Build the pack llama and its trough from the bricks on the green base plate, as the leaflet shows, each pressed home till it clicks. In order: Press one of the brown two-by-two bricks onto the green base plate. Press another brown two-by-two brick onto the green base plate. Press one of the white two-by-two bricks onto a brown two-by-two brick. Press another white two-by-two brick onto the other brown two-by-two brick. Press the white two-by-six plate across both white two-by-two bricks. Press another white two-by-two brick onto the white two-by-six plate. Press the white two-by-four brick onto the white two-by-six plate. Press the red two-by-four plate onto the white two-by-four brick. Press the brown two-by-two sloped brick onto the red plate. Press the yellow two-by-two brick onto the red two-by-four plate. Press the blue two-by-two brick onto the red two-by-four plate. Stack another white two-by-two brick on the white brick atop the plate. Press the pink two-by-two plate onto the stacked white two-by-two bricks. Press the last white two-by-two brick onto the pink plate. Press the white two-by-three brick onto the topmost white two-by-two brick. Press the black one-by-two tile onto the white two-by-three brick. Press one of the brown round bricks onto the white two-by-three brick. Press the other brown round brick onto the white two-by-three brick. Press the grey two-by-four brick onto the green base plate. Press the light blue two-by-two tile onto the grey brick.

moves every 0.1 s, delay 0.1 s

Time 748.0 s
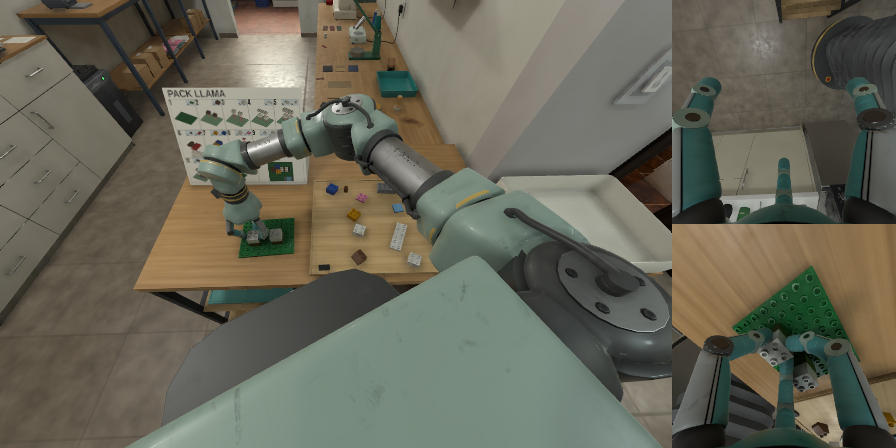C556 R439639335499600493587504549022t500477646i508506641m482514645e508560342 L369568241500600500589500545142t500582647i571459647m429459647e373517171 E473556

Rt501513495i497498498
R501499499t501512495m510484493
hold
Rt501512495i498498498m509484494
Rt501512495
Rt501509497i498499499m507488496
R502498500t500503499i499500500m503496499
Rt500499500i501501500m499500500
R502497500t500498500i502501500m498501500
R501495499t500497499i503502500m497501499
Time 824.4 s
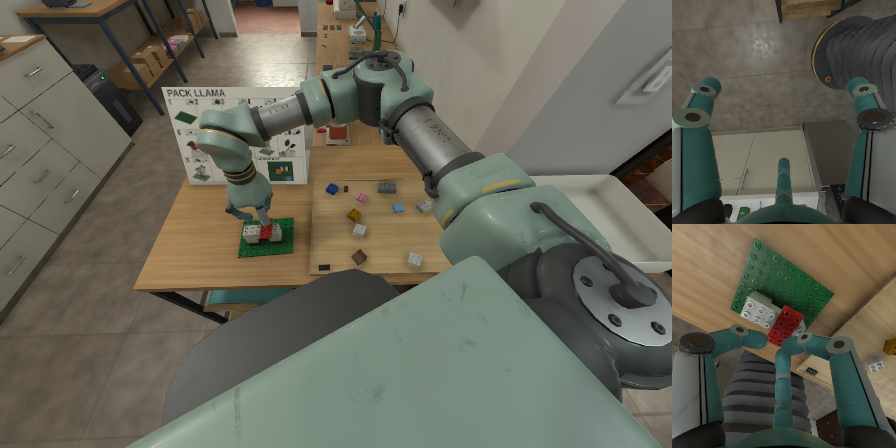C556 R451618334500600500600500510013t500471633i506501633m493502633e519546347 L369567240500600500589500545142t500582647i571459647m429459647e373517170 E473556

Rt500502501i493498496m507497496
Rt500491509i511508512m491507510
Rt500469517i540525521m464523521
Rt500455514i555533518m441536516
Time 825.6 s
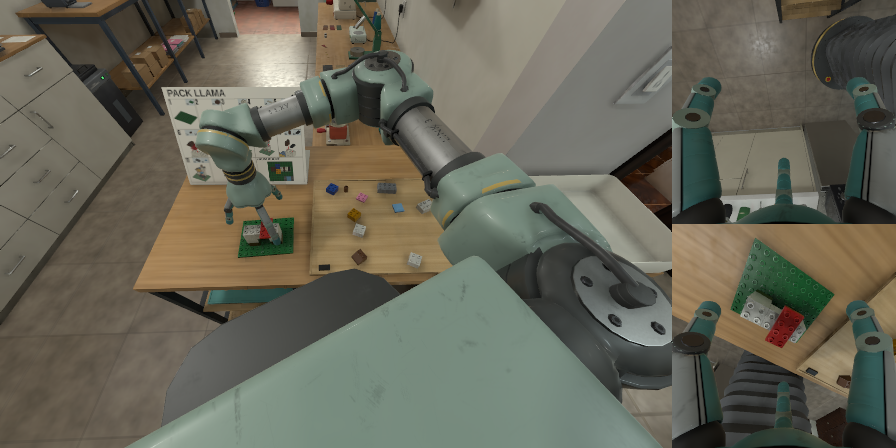C556 R451618334500600500600500510142t500417646i572541647m429540647e519546347 L369567240500600500589500545142t500582647i571459647m429459647e373517170 E473556

B499524499
B499537499
B498547499
B498553500
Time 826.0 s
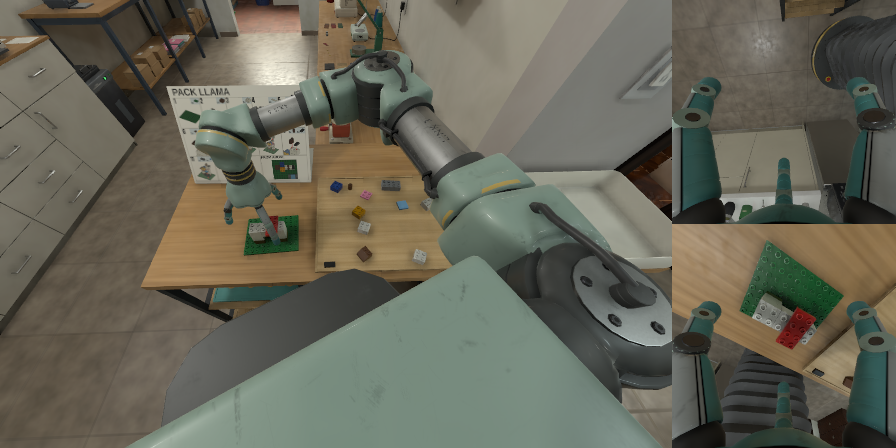C556 R450618333499600499600501510142t500418647i571541646m429541647e514546344 L368566240500600500589501545142t500582647i571459647m429459647e369517168 E473556

B498554499
B499551499
B499544499
B499533500
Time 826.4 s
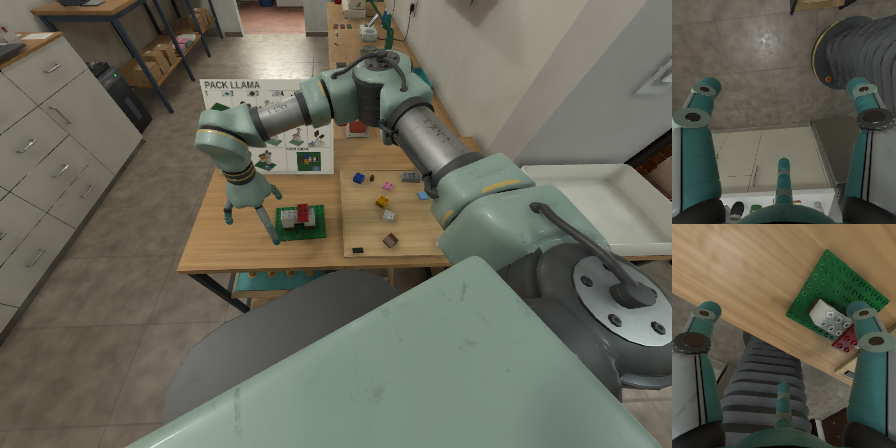C556 R451618334500600500600500510142t500418647i571541646m429541647e519546347 L369568241501600500589499545142t500582647i571459647m429459647e373517171 E473556

B499519500
hold
hold
hold
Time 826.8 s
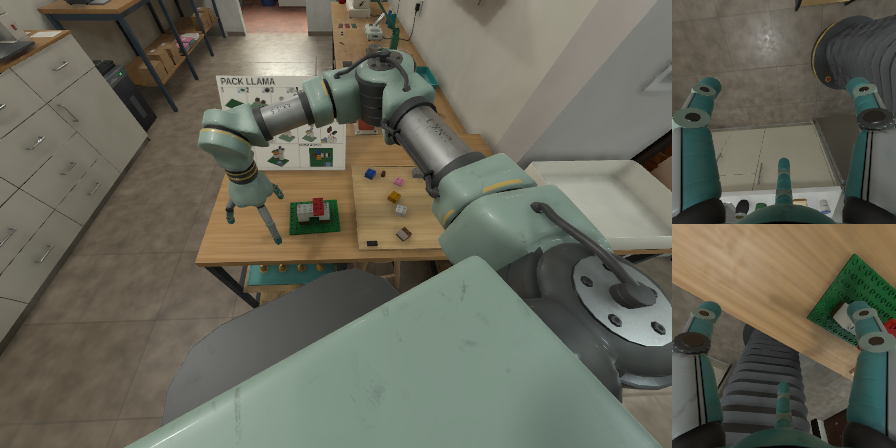C556 R452618334500600500600500510142t500418647i571541646m429541647e522546348 L370567241500600500589500545142t500582647i571459647m429459647e375517172 E473556

hold
hold
hold
hold
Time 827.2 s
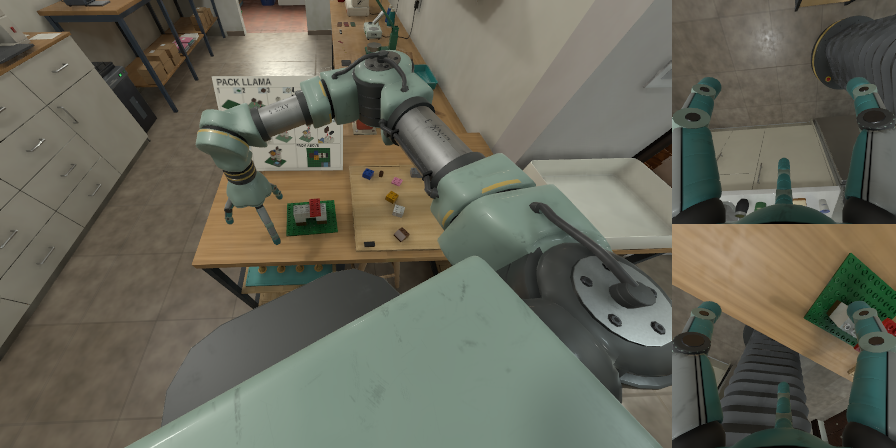C556 R451619334500600500600500510142t500418647i571541646m429541647e519546347 L369567240500600500589500545142t500582647i571459647m429459647e373517170 E473556

hold
hold
hold
hold
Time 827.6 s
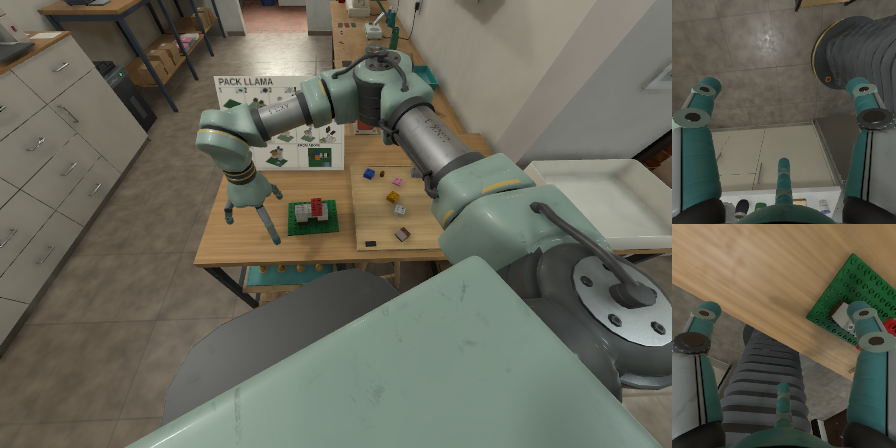C556 R451618334500600500600500510142t500418647i571541646m429541647e519546347 L369567241500600500589500545142t500582647i571459647m429459647e373517171 E473556

hold
hold
hold
R502493500t500508500i493496500m507497500
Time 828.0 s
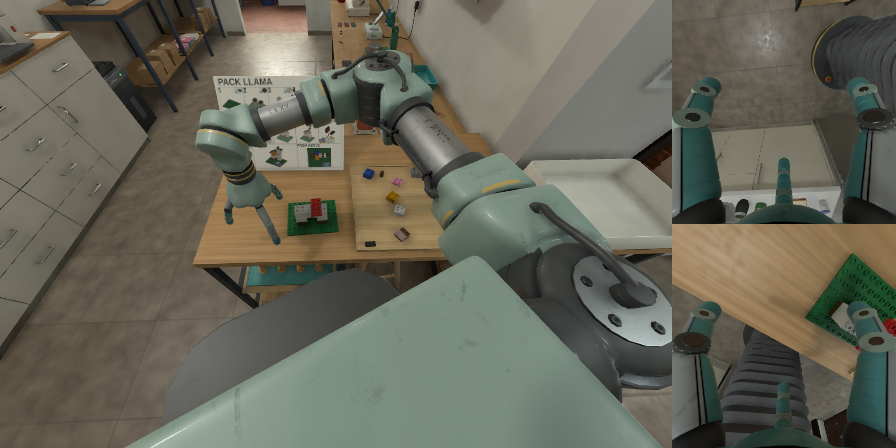C556 R451618334500600500600500510142t500418647i571541646m429541647e519546347 L369567240500600500589500545142t500582647i571459647m429459647e373517170 E473556

R504487500500501500500t500512500i489494500m511494500
R515482500500506500500t500512500i489494500
R530482499500512500500t500509500i490494500m509495499
R552488499500523500500t500506500i490494500m509495500
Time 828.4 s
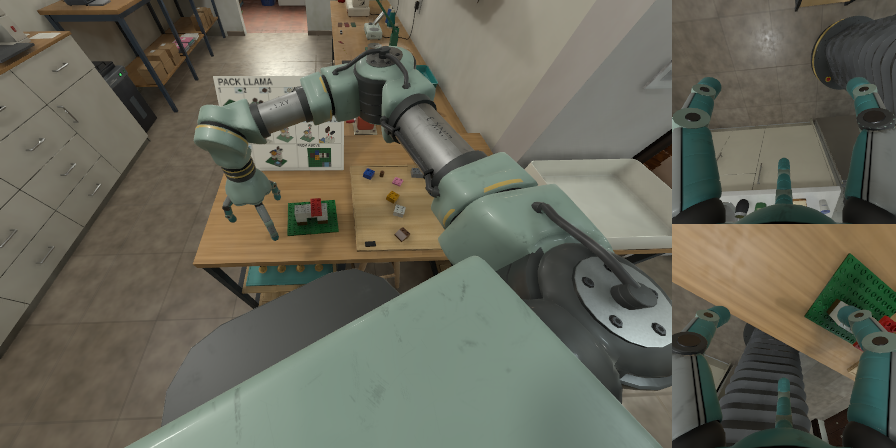C556 R453615334500600500600500507123t500430647i560535647m439535647e522543348 L369567240500600500589500545142t500582647i571459647m429459647e373517170 E473556

R569495499500532500500t500505500i490494500m510495500
R581502500500538500500t500505500i490494500m510494500
R587506499500542500500t500506500i490494500m510494500
R588507499500543500500t500508500i489494500m510494500
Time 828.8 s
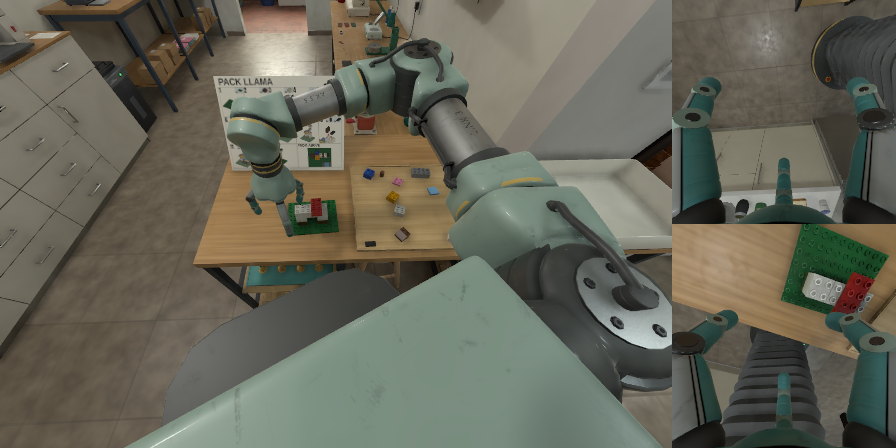C556 R469614334500600500598500482104t500436647i550529647m449530647e537544350 L369567240500600500589500545142t500582647i571459647m429459647e374517171 E473556

R588508498500543500500t500508500i489494500m510494500
R588507498500543500500t500509500i489494500m510494500
R588507498499544499500t500509500i490494500m510494500
R589507499499544499500t500509500i491495500m511494500
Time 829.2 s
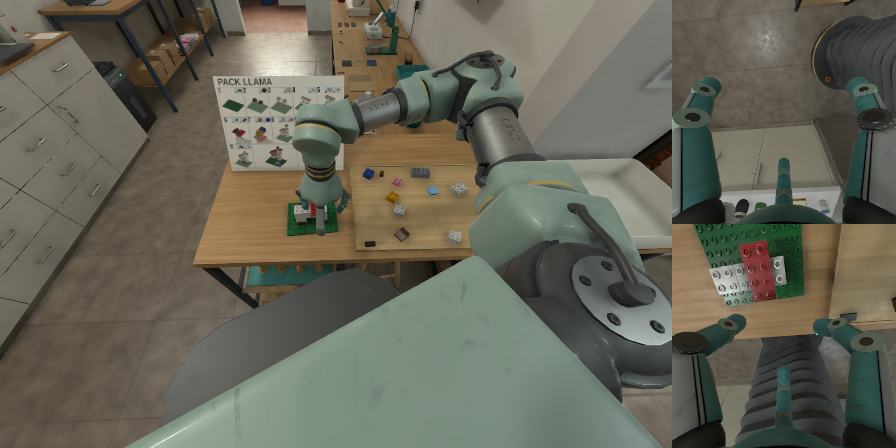C556 R498616334499600500577501437076t500447647i536521647m462522647e570549348 L369567240500600500589500545142t500582647i571459647m429459647e373517170 E473556

R588508499500544499500t500511500i495497500m505497500
R589509499500543499500t500512500i496498500m505497500
R588510498500542500500t500512500
R584517498500538500500t500502499i495497499m506497499
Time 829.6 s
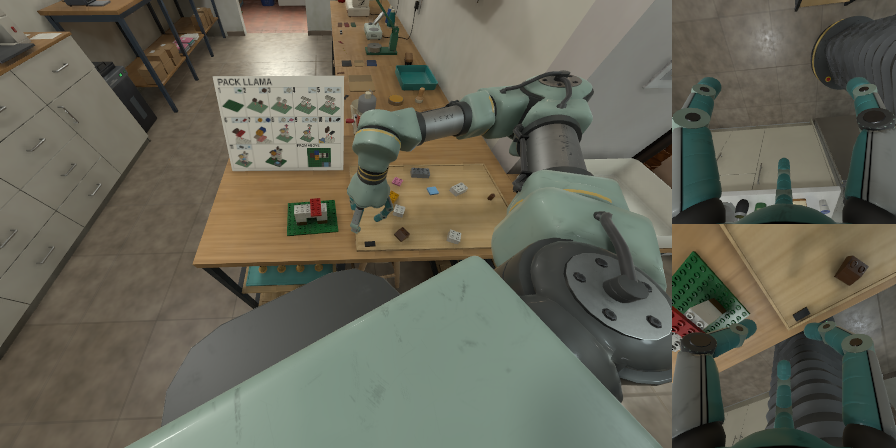C556 R524619334500600500541500409056t500460647i529517647m470517647e597552335 L369567240500600500589500545142t500582647i571459647m429459647e373517171 E473556

R576524498500531500500t500505498i490494497m510494497
R555531498500521499500t500503499i498499499m502499499
R534531499t500508499i496498499m505497499
R515524499t500501501i506503502m495503502
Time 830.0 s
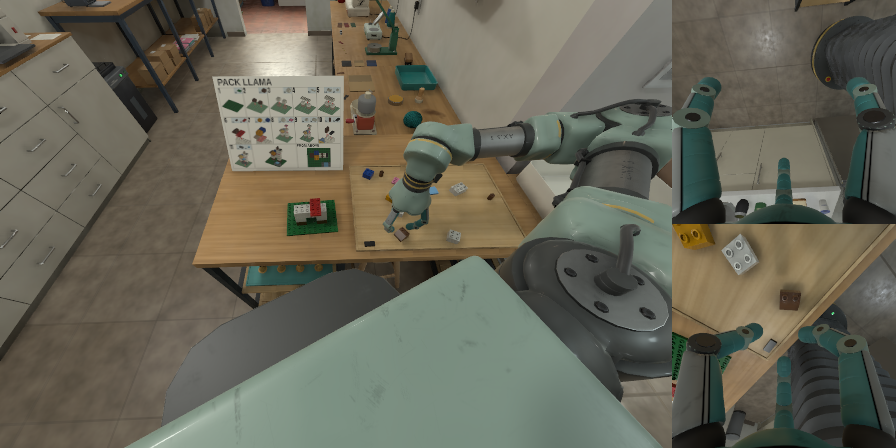C556 R545626334499600500511500401043t500466646i523513645m476514645e613554321 L369567241500600500589500545142t500582647i571459647m429459647e372517171 E473556

Rt500500501
Rt500498501m495503501
hold
hold
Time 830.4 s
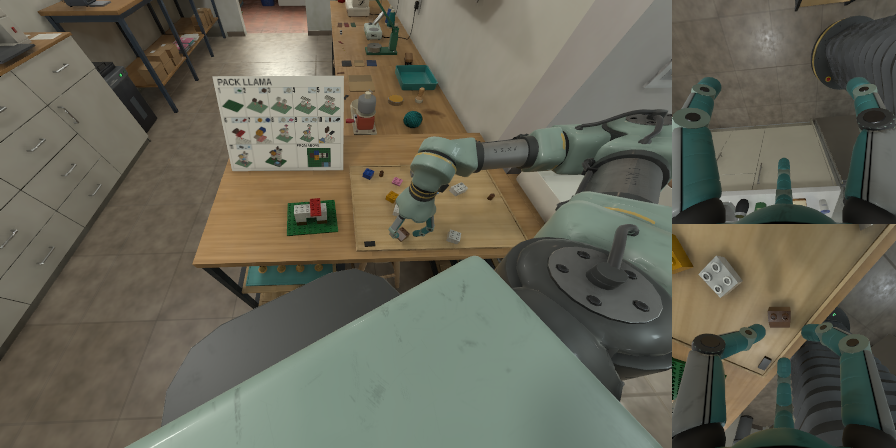C556 R547631334500600500508500400048t500467646i528516647m473516647e614555320 L369567241500600500589500545142t500582647i571459647m429459647e373517171 E473556

hold
hold
hold
hold
hold
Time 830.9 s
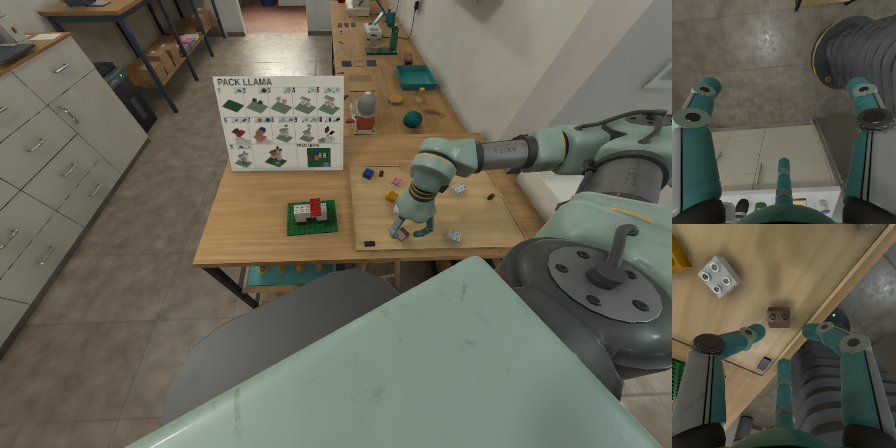C556 R547631334500600500508500400050t500467647i528516647m472516647e614555320 L369567241500600500589500545142t500582647i571459647m429459647e373517171 E473556

hold
R500499499
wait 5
R501510504
R502521508
R502529508
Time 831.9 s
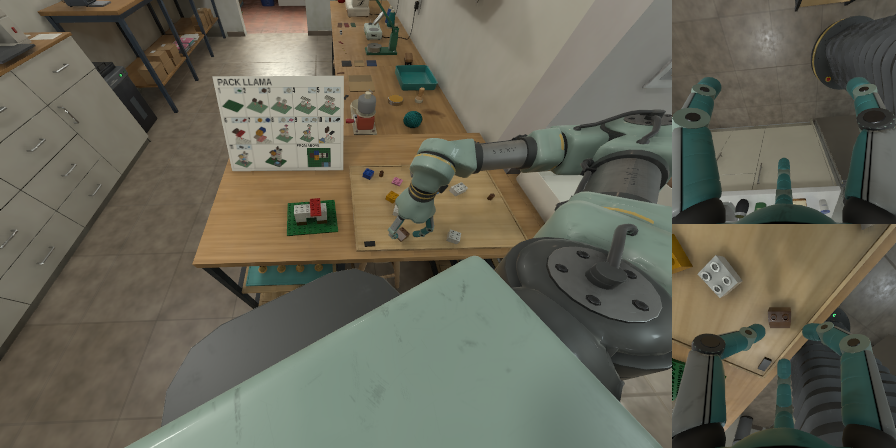C556 R547634335500600500508500400050t500467647i528516647m472516647e613556321 L369567241500600500589500545142t500582647i571459647m429459647e373517171 E473556

R502529505
R501521501
hold
hold
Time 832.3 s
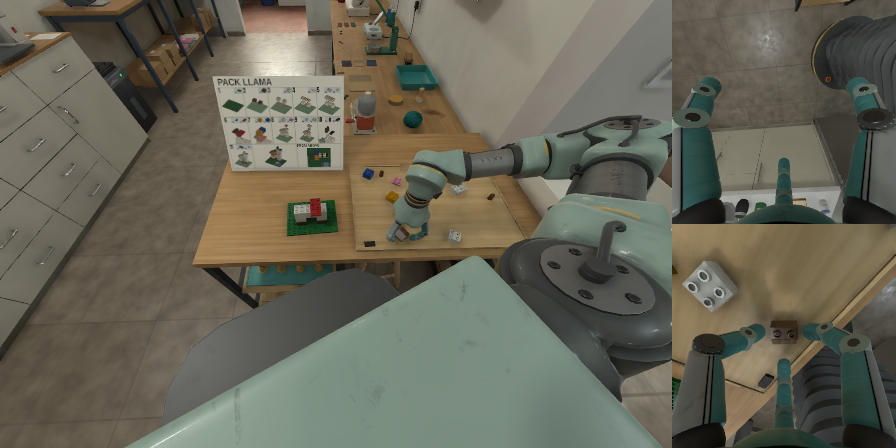C556 R547641336500600500508500400050t500467647i528516647m472516647e612558322 L369567241500600500589500545142t500582647i571459647m429459647e373517171 E473556

hold
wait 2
Rt500504500i496498500m504498500
Rt500511500i490495500m510494500
Rt500504499i493497498m506497498
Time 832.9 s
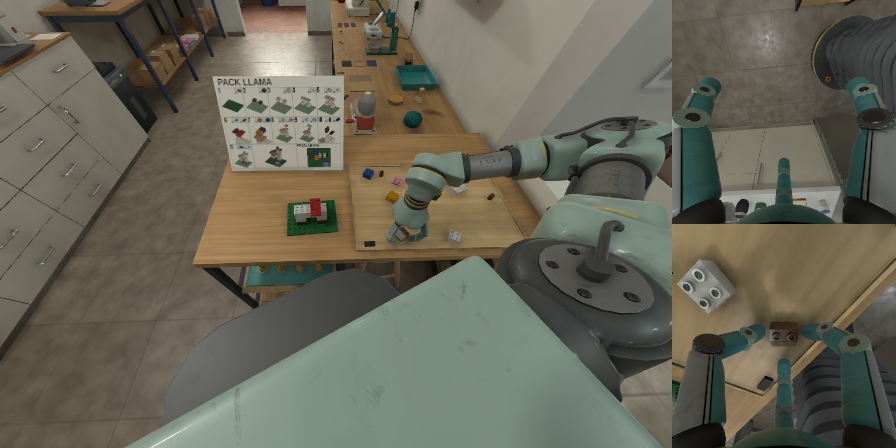C556 R547642336500600500508500400049t500468647i528516647m472516647e612558322 L369567241500600500589500545142t500582647i571459647m429459647e373517171 E473556

Rt500502500i497499500m502499500
Rt500501499i498498499m501499499
Rt500510497i491494497m509494497
Rt500516494i482489491m518489492
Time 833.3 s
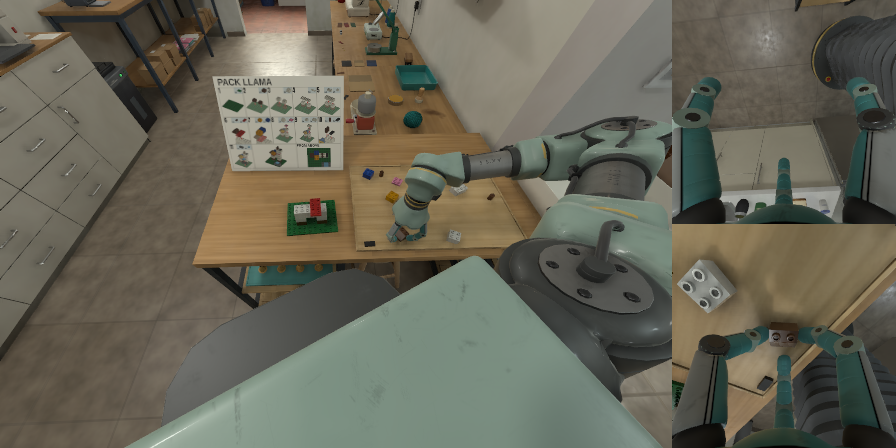C556 R547642336500600500508500400036t500473646i522513646m478513646e612558322 L369567241500600500589500545142t500582647i571459647m429459647e373517171 E473556

Rt500518493i478486488m521488489
R500498500m514492492
R500493500t500516493i483481489m506497497
R500487500500499500500t500514495i487482491m501500501
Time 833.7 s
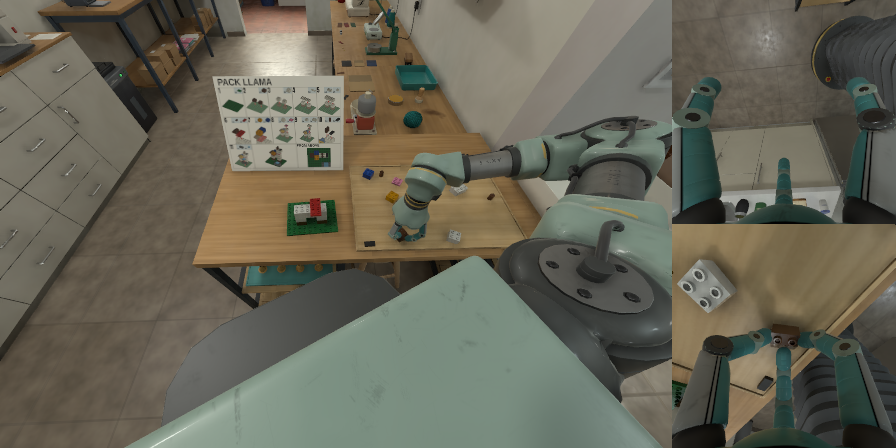C556 R547641336500600500508500400020t500477645i517515645m493504639e612558322 L369567241500600500589500545142t500582647i571459647m429459647e373517171 E473556

R495480501500494500500t500511496i491484493m497503503
R490476503500488500500t500510496i492484494m496504503
R482478505500477500500t500510496i494484494m495504503e487491515
R477483507500468500500t500509496i494484495
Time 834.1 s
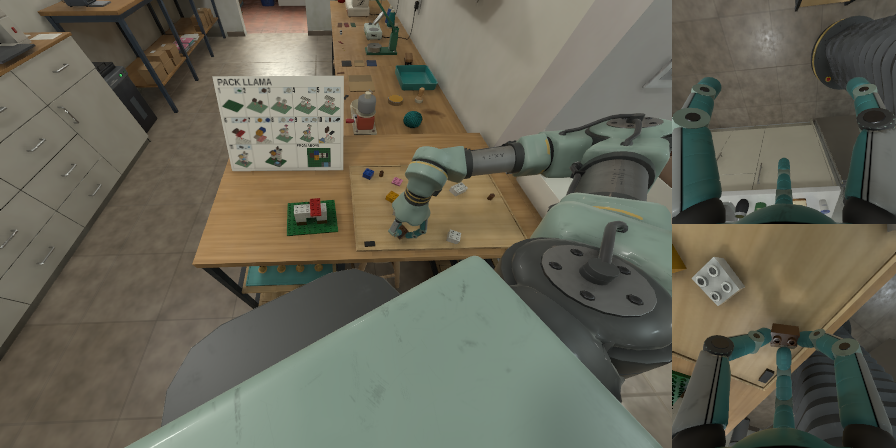C556 R545636337500600500515500401022t500476646i517515646m490506642e611557323 L369567241500600500589500545142t500582647i571459647m429459647e372517171 E473556

R474487508500461500500i494486495m501499499
R473489509500457500500t500511496i492486495
R473490508500456500500t500512495i491486494m504497498
R473490508500456500500t500513495i490485493
